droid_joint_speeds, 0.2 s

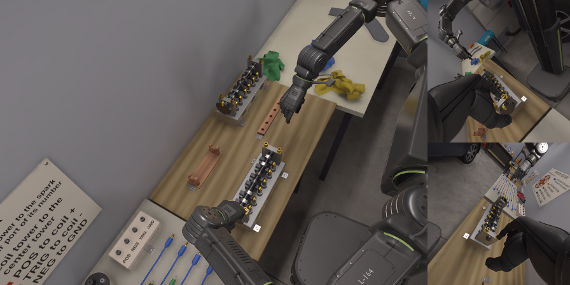R joints 104 55 -119 123 96 -37 -15, 413 -114 244, -1 -3 -100, 24 97 -3, 26, tips 13 12 104, 13 66 105, 5 37 62, -9 34 55, -18 33 50. L joints 99 73 -108 98 127 -75 -86, 429 319 260, 0 3 -100, 22 98 3, 26, tips 12 -13 105, 12 -66 105, 5 -37 62, -8 -34 55, -18 -32 50. Torso joints 863. Base. Camera 275 560 1108, 33 -45 -83, -88 -46 -10

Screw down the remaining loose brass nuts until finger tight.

[0.00, 0.00, 0.00, 0.00, 0.00, 0.00, 0.00, 0.67, 0.000, 0.000, 0.000, 0.000, 0.000, 0.000, 0.000, 0.000, 0.000, 0.000, 0.000, 0.000, 0.000, 0.000, 0.000, -0.04, -0.03, -0.01, 0.01, 0.00, 0.08, 0.01, 0.70, 0.000, -0.018, 0.000, 0.000, 0.013, 0.000, 0.000, 0.000, 0.000, 0.000, 0.000, 0.000, 0.000, 0.000, 0.000, 0.000, 0.000, 0.000, 0.00]
